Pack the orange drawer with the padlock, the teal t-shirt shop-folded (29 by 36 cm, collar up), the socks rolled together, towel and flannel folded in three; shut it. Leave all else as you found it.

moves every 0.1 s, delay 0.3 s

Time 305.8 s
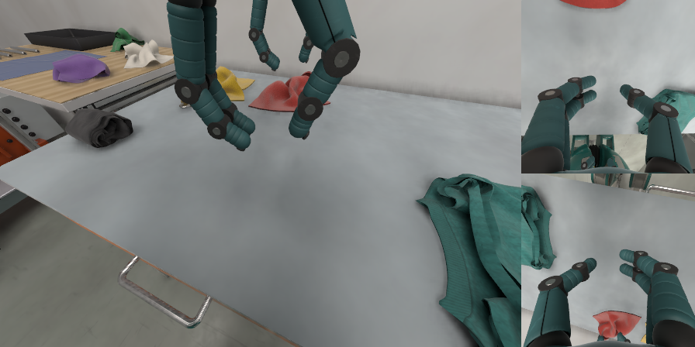C546 R503517281520598496404520517032t500475645i512524646m488524646e561447260 L513517336520598497597480484034t500526645i512475647m488476646e430466314 E526546

E452457
E459463
hold
hold
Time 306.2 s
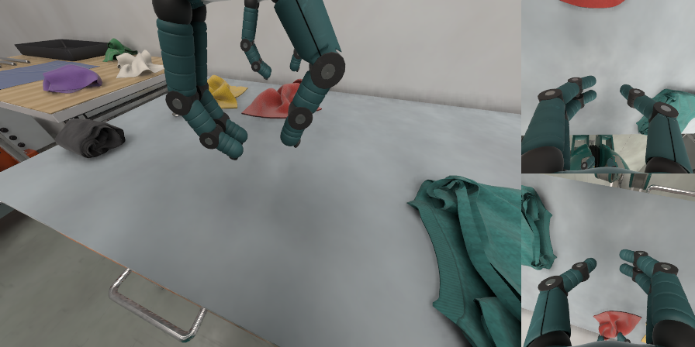C541 R499519280520598498402520509032t500475645i512524646m488524646e558449264 L504519336520598498598480492034t500526645i512475647m488476646e423468307 E521541

hold
hold
hold
hold
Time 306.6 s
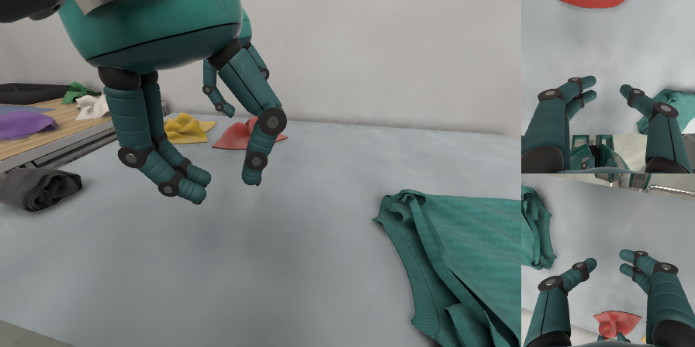C536 R492522278520598500402520498032t500475645i512524646m488524646e553452269 L491522335520598501598480503034t500526645i512475647m488476646e414470297 E514536

hold
R500506500499500500500e502513504 L500508500499500500500e500507502
R500515500498500500500e504535512 L500520500498500500500e498518508
R500525500498500501500e505551519 L500530499498500501500e496529513
R500527500499500500500e504553519 L499528500e494533514
R500522501e501546516 L499520501e494530511
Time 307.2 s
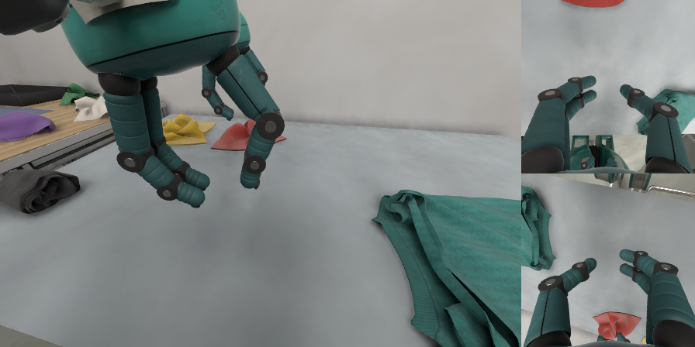C535 R492523278520598498402520498032t500475645i512524646m488524646e554457272 L491525334520598499598480503034t500526645i512475647m488476646e414472298 E514535

R500518500e499539513 L500515500e495526510
R500516500502500500500e499536511 L500513500501500500500e496526509
R500512501502500499500e498533510 L500508501502500500500e497524508
R501505501502500499500e497523507 L501501501502500499500e498516506
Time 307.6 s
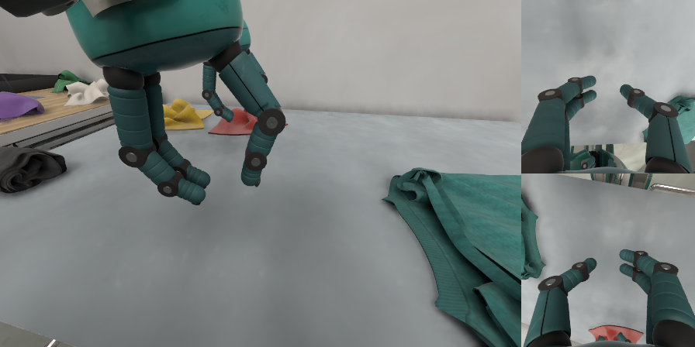C535 R493520279519598498402519497032t500475645i512524646m488524646e555463280 L491522335519598499598481503034t500526645i512475647m488476646e412471304 E514535

R500499500e498510502 L500496501
hold
hold
hold
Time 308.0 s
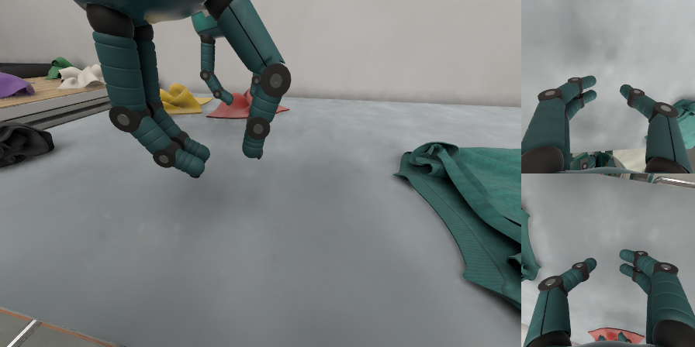C536 R493515280520598500402520498032t500475645i512524646m488524646e555466284 L492515337520598501598480503034t500526645i512475647m488476646e411470308 E514536

R500501501500499500500t500498500i500502500m500502500 Lt500501500i500499500m500499500
R503500502500497500500t500496500i500504500m500504500 L499501502500498501500t500503500i500497500m500496500
R506499505500495501500e508491501 L496500504499494501500
R509497509499491501500e513483502 L494499507499491501500
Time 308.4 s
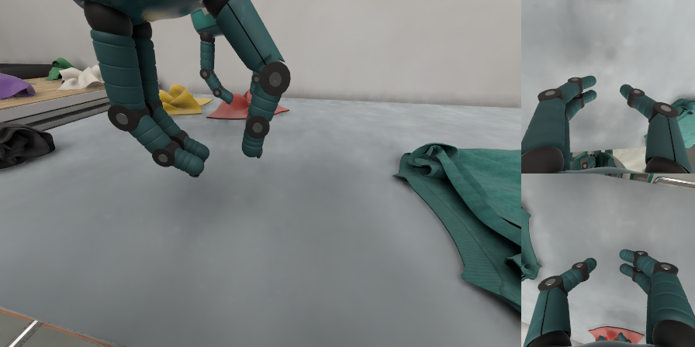C535 R493516280520598500402520498033t500474645i512524646m488525646e555467284 L491515337520598501598480503034t500526645i512475647m488475646e411471307 E514535

R511495512498488501500e516479501 L492499510499488501500m500499500
R513495513498486502500e518479499 L491498511498486502500
R515495514499485502500e520478498 L490498512498485502500
R515495515499485502500e520481497 L490499512498485502500
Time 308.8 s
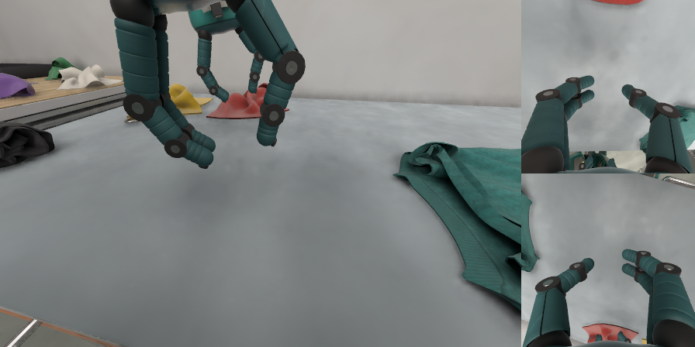C535 R496514284519598501403519485040t500471645i512528646m488528646e559460284 L489515340518598502597481516040t500529645i512472647m488472647e411470307 E514535

R515494515498485502500e519489497 L489499512498485502500
R515494516498485502500e519494497 L490497512499485502500
R515495515498485502500 L490499512499485502500
R514494515499485502500 L490497513499485502500
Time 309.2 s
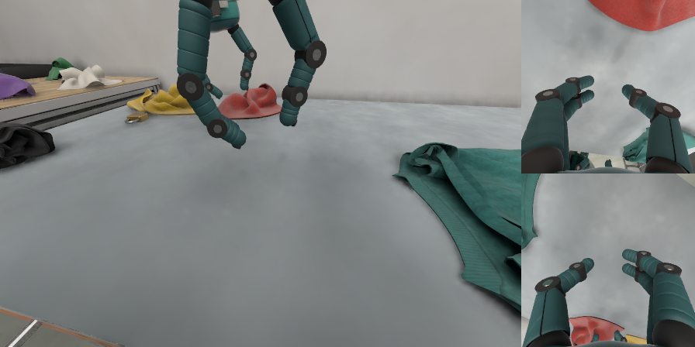C535 R504511291515599503410515460040t500471645i512528646m488528646e568452283 L484514346515599503590486541040t500529645i512472647m488472647e411468307 E514535

R514495515499485502500 L490498512498485502500
R515495515498485502500 L490499512498485502500
R515494516498485502500 L490498512498485502500
R515494516499485502500 L490498512498485502500
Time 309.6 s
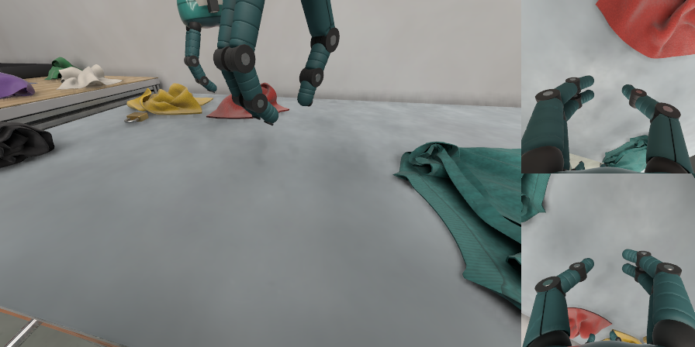C535 R509509297511599504419511442040t500471645i512528646m488528646e576452281 L480513350511599504580489558040t500529645i512472647m488472647e411467308 E514535

R515494515499484502500 L490498512499485502500
R515495515499484502500 L490498512499485502500
R514495515499485502500 L490498512498485502500
R514494515498485502500 L490498513498485502500
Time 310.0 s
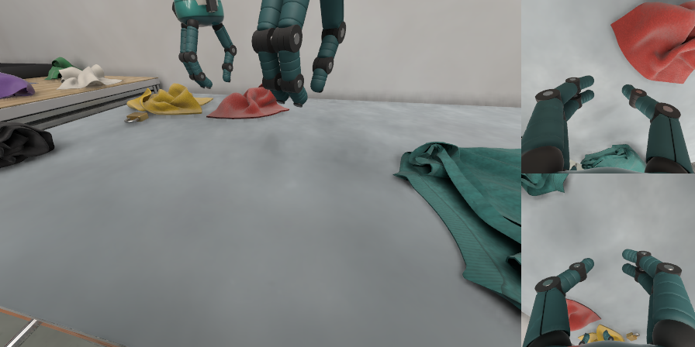C535 R517506304507600503437507422040t500471645i512528646m488528646e583452279 L475511357507600504563493578040t500529645i512472647m488472647e412466308 E514535

R515494515498485502500 L490498513498485502500
R515495515499485502500 L490498512499485502500
R514495515499485501500 L490498512499485502500
R514494514499486501500e506496497 L491498512498486502500
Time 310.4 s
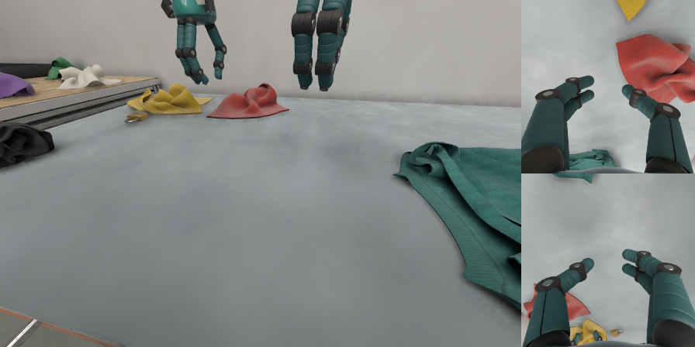C535 R523503311503600502456503410040t500471645i512528646m488528646e587452277 L470511362504600502543497590040t500529645i512472647m488472647e414464309 E514535

R512495513499487502500e505496497 L492499511498487502500
R510497510499490502500 L494499508499490501500
R507498507500493501500 L495499505500493501500
R503499504500496500500 L497500503
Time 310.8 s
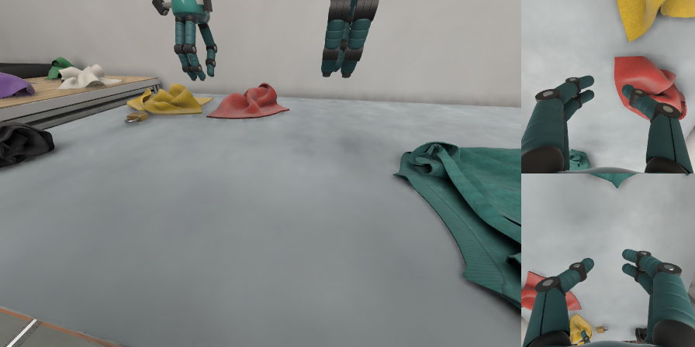C535 R529501316501600501474501403040t500471645i512528646m488528646e590451276 L467510367501600500526500597040t500529645i512472647m488472647e418463310 E514535

hold
L500500500
hold
hold
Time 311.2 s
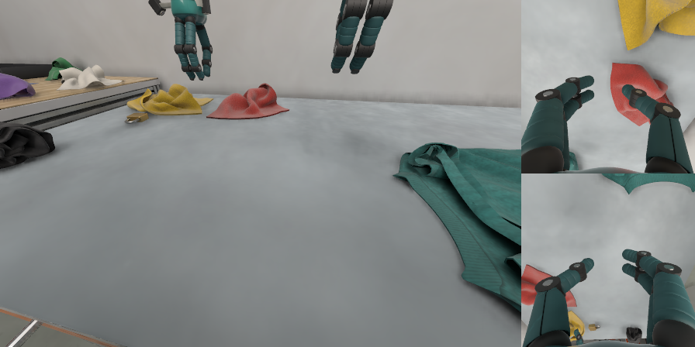C535 R530501318500600500481500402040t500471645i512528646m488528646e591451276 L465510368500600500520500598040t500529645i512472647m488472647e418463311 E514535

hold
hold
R499500500 L499500500
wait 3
L501504503t500498500i500502500m500502500
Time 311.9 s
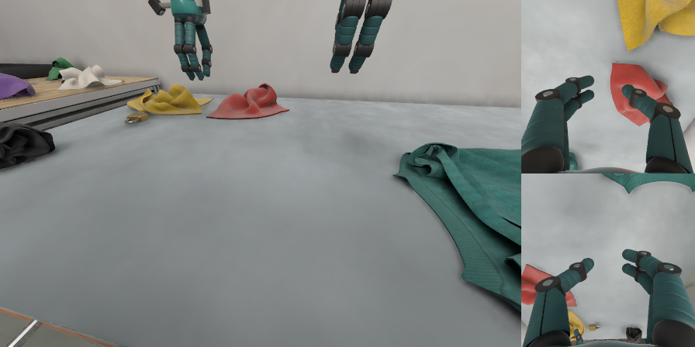C535 R530501318500600500481500402040t500471645i512528646m488528646e590451276 L465510368500600500520500598040t500529645i512472647m488472647e418463310 E514535

L502508506t500492498i500507498m500506499
L504513508t500497499i500503499m500502499
L504517510t500501500i500499500m500501500
L504521510t500503501i500498501m500499501
L504522509i500498501m500499501
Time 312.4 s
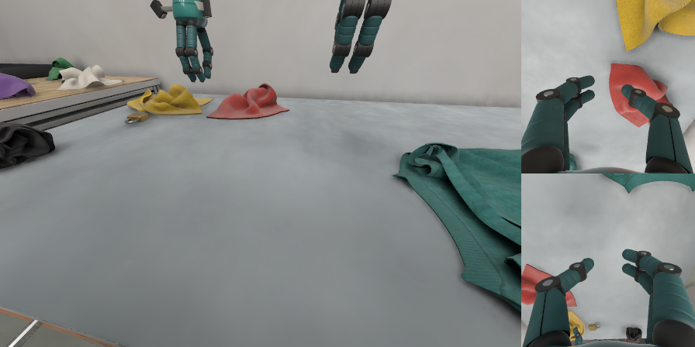C535 R530501318500600500481500402040t500471645i512528646m488528646e590451276 L466513370500600500520500598031t500524644i512476646m488475646e420464311 E514535

L503523507
L502523504
L500523502
L500521502500500499500
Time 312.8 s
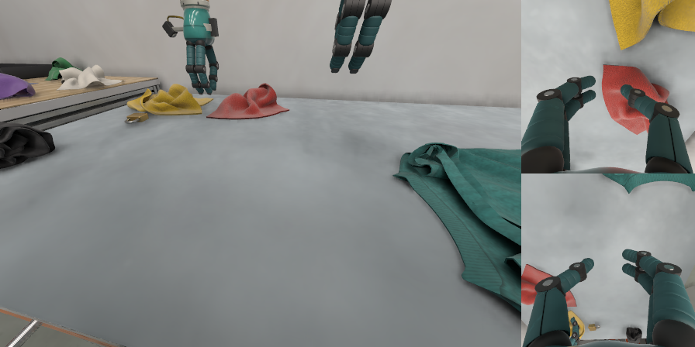C535 R530501318500600500481500402040t500471645i512528646m488528646e590451276 L467521374500600500520500598036t500527645i512474647m488474647e425468312 E514535

L500516501
L500511500
L501505500
hold
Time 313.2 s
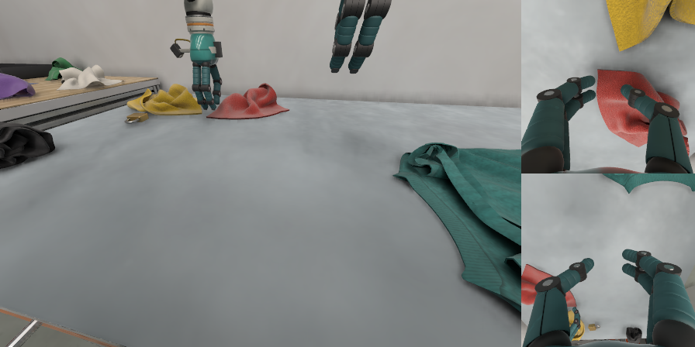C535 R530501318500600500481500402040t500471645i512528646m488528646e590451276 L467531375500600500520500598036t500527645i512474647m488474647e427472312 E514535

L500500500
hold
hold
L500501500
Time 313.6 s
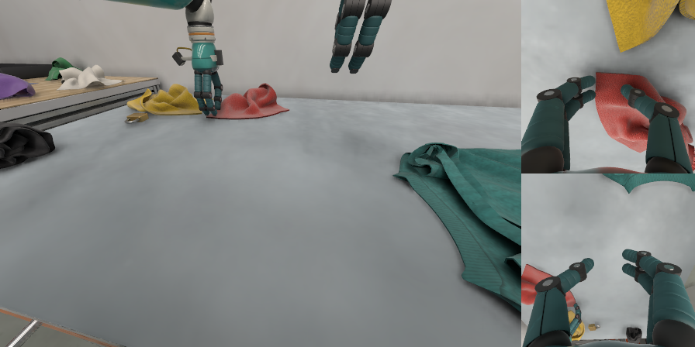C535 R530501318500600500481500402040t500471645i512528646m488528646e590451276 L468533375500600500520500598036t500527645i512474647m488474647e427473312 E514535

L500502500
L500503500
L500504500
L500504500
L500503500
L500503500
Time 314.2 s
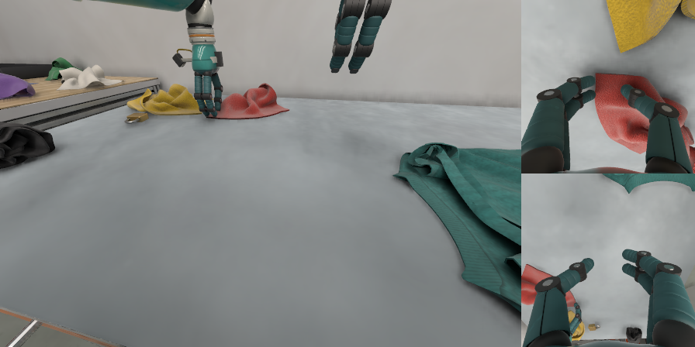C535 R530501318500600500481500402040t500471645i512528646m488528646e590451276 L468534375500600500520500598036t500527645i512474647m488474647e427473311 E514535

L500503500
L500503500
L500503500
L500503500
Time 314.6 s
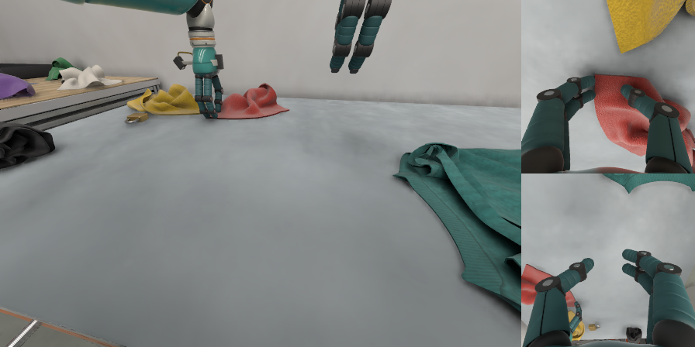C535 R530501318500600500481500402040t500471645i512528646m488528646e590451276 L468535375500600500520500598036t500527645i512474647m488474647e427474311 E514535

Lt500501501
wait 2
Lt500496501i500505500m500505500
L500504499t500495500
Lt500495500i500505500m500505500
L499503499t500494500i500505500m500505500
Li500505500m500505500
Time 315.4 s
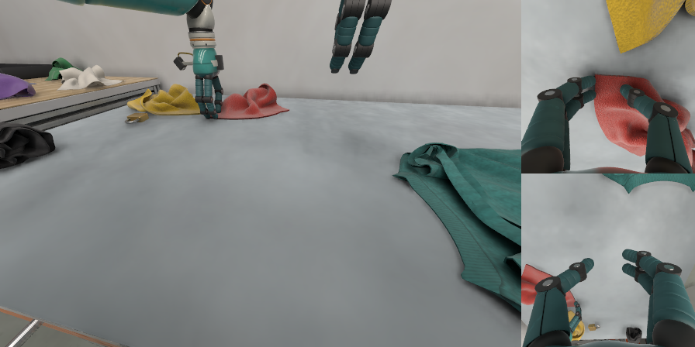C535 R530501318500600500481500402040t500471645i512528646m488528646e590451276 L468535375501600501520499598029t500524646i512477647m488478647e427474311 E514535

Lt500495500i500505500m500505500
L500504499t500495500i500506500m500505500
Lt500495500i500506500m500505500
Lt500495500i500506500m500506500
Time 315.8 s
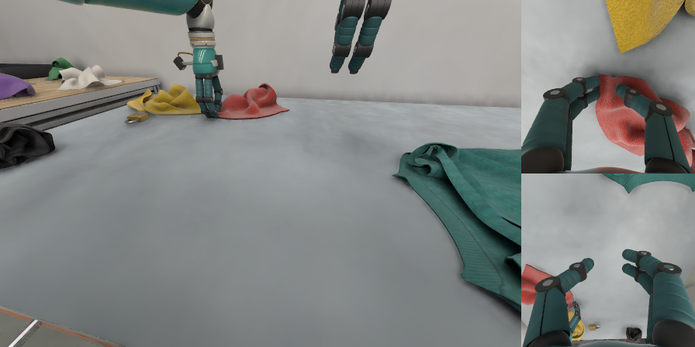C535 R530501318500600500481500402040t500471645i512528646m488528646e590451276 L468535375501600501520499598019t500519645i512483647m488483647e427474311 E514535

L499503499t500496500i500506500m500506500
Lt500496501i500506500m500506500
Lt500496500i500506499m500506499
Lt500501500i500506499m500507499
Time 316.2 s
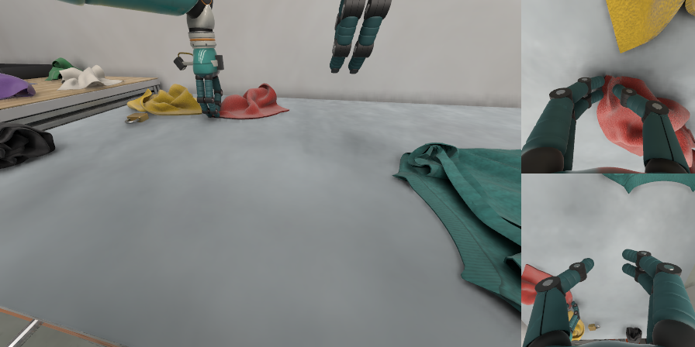C535 R530501318500600500481500402040t500471645i512528646m488528646e590451276 L468535375501600501520499598009t500514645i512488647m488487647e427474311 E514535

Lt500501499i500507499m500507499
Lm500507499
L500504500i500507499m500507499
Li500502499m500503499
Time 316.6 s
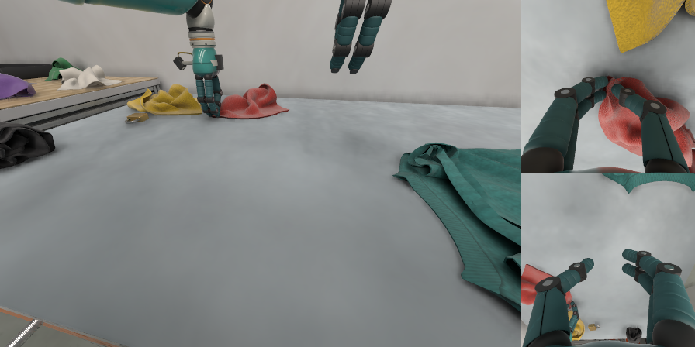C535 R530501318500600500481500402040t500471645i512528646m488528646e590451276 L468535375501600500520500598005t500514646i512493647m488491648e427474311 E514535

Lt500489496i500509495m500510495
Lt500479491i500517491m500517491
L500503500t500473485i500522487m500522487
Lt500474486
Lm500519489
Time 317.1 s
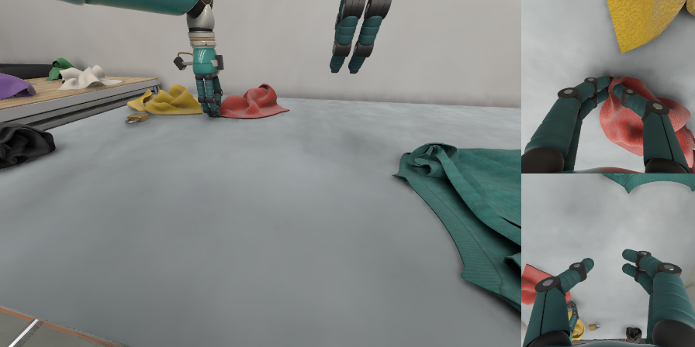C535 R530501318500600500481500402040t500471645i512528646m488528646e590451276 L468535375501600500520500598003t500515645i512495647m488495647e427474312 E514535

Li500520489
hold
L499504499
hold
Lm500518490
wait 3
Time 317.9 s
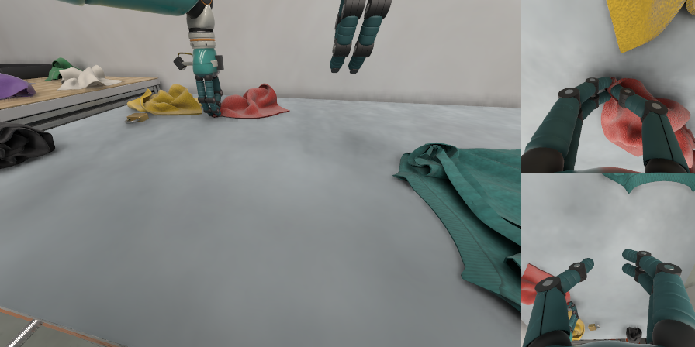C535 R530501318500600500481500402040t500471645i512528646m488528646e590451276 L468535375501600500520500598000t500512644i512497646m488498645e427474311 E514535

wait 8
L499499500
L499497499
L499494498
L499491497
L498489496
L498490495
L498492493
